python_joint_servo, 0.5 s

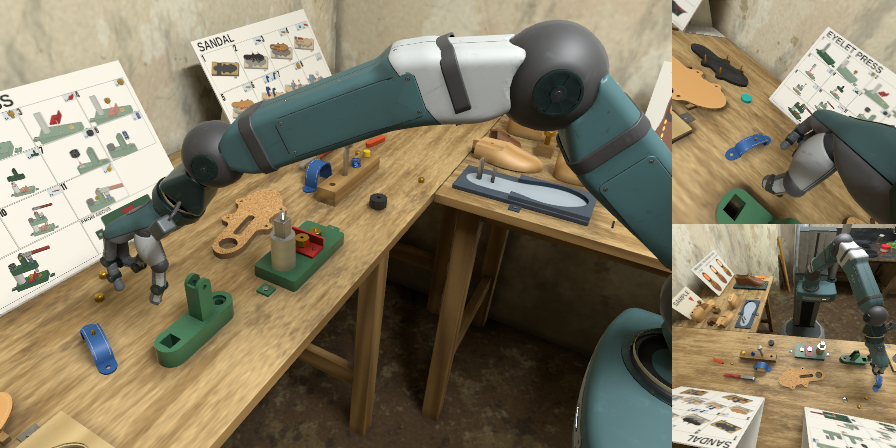R joints -21 39 76 26 17, 709 271 89, -2 18 -98, 99 13 0, 29, tips 16 16 124, 15 77 126, 6 44 74. Torso joints 484. Base. Camera 217 602 554, 41 -73 -55, -86 -51 3
arm.servo_j([-0.360, 0.682, 1.327, 0.462, 0.292])
arm.gripper.move(0.029)
arm.move_thumb(0.016, 0.016, 0.124)
arm.move_index(0.015, 0.077, 0.126)
arm.move_middle(0.006, 0.044, 0.074)
torso.move(0.484)
base.move(0.000, 0.000, 0.000)

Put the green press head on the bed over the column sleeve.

arm.servo_j([-0.308, 0.463, 1.578, 0.429, 0.323])
